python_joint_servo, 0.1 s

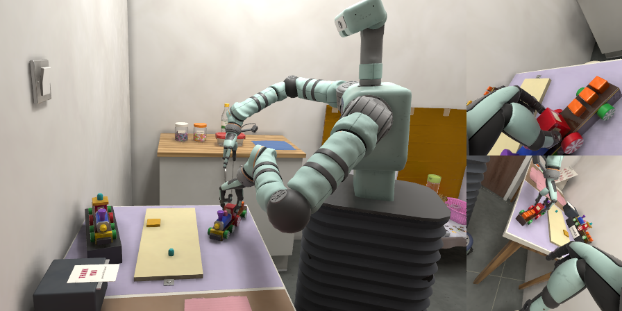R joints 85 62 -92 96 133 -47 -39, 489 -143 112, 0 -2 -100, 11 99 -2, 61, tips 13 -11 103, 13 89 104, 6 36 62. L joints 34 52 -50 132 51 -100 96, 400 157 58, 0 0 -100, -99 11 0, 16, tips 13 -19 105, 13 -57 105, 5 -37 54. Torso joints 260. Base. Camera 145 1145 517, 24 -93 -27, -96 -26 5
right.servo_j([1.476, 1.078, -1.603, 1.672, 2.325, -0.812, -0.676])
right.gripper.move(0.061)
right.move_thumb(0.013, -0.011, 0.103)
right.move_index(0.013, 0.089, 0.104)
right.move_middle(0.006, 0.036, 0.062)
left.servo_j([0.585, 0.904, -0.872, 2.297, 0.887, -1.738, 1.680])
left.gripper.move(0.016)
left.move_thumb(0.013, -0.019, 0.105)
left.move_index(0.013, -0.057, 0.105)
left.move_middle(0.005, -0.037, 0.054)
torso.move(0.260)
base.move(0.000, 0.000, 0.000)

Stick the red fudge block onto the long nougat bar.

right.servo_j([1.477, 1.079, -1.603, 1.674, 2.324, -0.811, -0.675])
right.move_index(0.013, 0.088, 0.104)
right.move_middle(0.006, 0.037, 0.061)
left.servo_j([0.583, 0.905, -0.872, 2.303, 0.888, -1.743, 1.684])
left.gripper.move(0.017)
left.move_thumb(0.012, -0.018, 0.105)
left.move_index(0.013, -0.058, 0.105)
